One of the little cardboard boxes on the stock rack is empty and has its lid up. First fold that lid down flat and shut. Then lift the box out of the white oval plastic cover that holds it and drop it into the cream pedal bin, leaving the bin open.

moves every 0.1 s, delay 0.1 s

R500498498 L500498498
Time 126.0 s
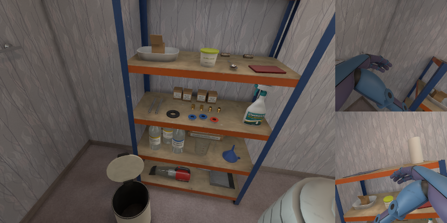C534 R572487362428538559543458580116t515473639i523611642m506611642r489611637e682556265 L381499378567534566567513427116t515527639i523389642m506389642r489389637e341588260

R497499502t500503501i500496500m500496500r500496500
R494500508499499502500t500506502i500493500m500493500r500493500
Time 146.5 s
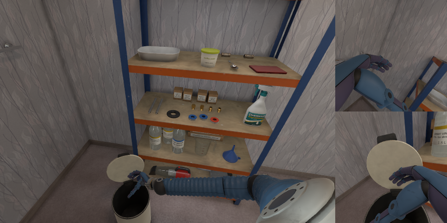C534 R451729389419558486483500599114t515474639i523604643m506603642r489604637e604651341 L382500377567534566567512426116t515527639i523389642m506389642r489389637e342587259

R500453499m500506500e511472524
R500459499i500502500e508476519
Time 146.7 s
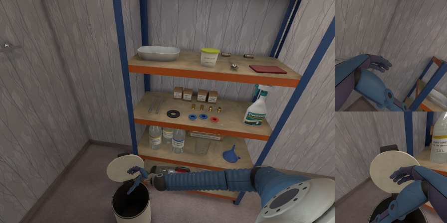C534 R451719389420558486483500599116t515473639i523610642m506610642r489610637e607645347 L382499377567534566567512426116t515527639i523389642m506389642r489389637e342587259

R499467499e505481514
R499477499e502487510
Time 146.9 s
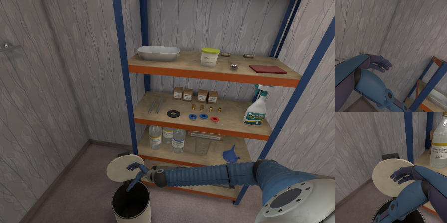C534 R451711389420558486483500599116t515473639i523611642m506611642r489611637e610639351 L382499377567534566567512426116t515527639i523389642m506389642r489389637e341587259

R500485499
hold
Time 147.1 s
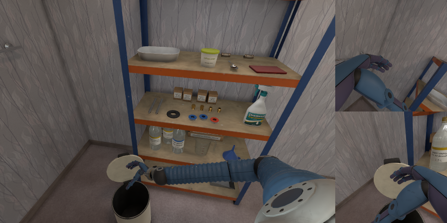C534 R451707389420558486483500599116t515473639i523611642m506611642r489611637e611636353 L382500377567534566567512426116t515527639i523389642m506389642r489389637e341587259

hold
hold
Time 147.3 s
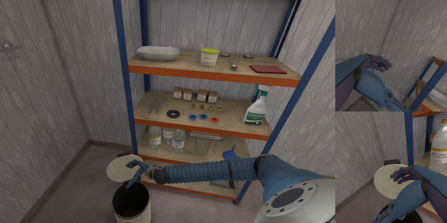C534 R451706389420558486483500599116t515473639i523611642m506611642r489611637e611635354 L382500377567534566567512426116t515527639i523389642m506389642r489389637e341588259

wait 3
R500498498
hold
hold
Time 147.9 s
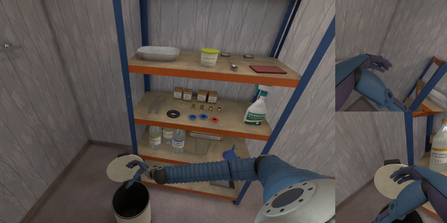C534 R451706389420558486483500599116t515473639i523611642m506611642r489611637e611635353 L382500377567534566567512426116t515527639i523389642m506389642r489389637e341587259

hold
hold
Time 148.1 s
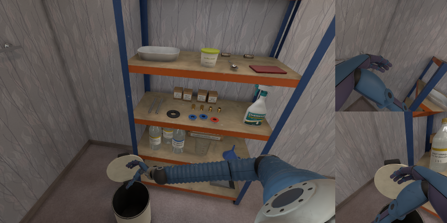C534 R451706389420558486483500599116t515473639i523611642m506611642r489611637e611635353 L382500377567534566567512426116t515527639i523389642m506389642r489389637e341587259

hold
hold
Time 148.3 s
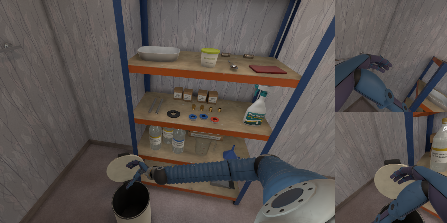C534 R451706389420558486483500599116t515473639i523611642m506611642r489611637e611635353 L382500377567534566567512426116t515527639i523389642m506389642r489389637e341587259

hold
hold
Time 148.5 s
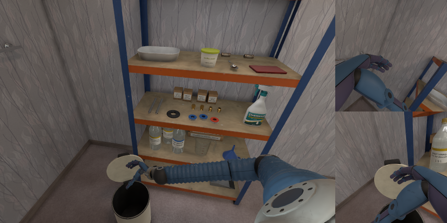C534 R451706389420558486483500599116t515473639i523611642m506611642r489611637e611635353 L382500377567534566567512426116t515527639i523389642m506389642r489389637e341587259

hold
hold
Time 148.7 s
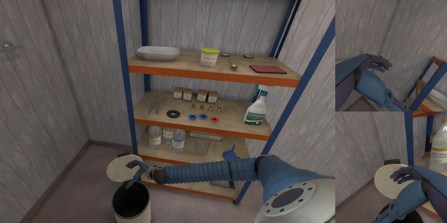C534 R451706389420558486483500599116t515473639i523611642m506611642r489611637e611635353 L382500377567534566567512426116t515527639i523389642m506389642r489389637e341587259

done
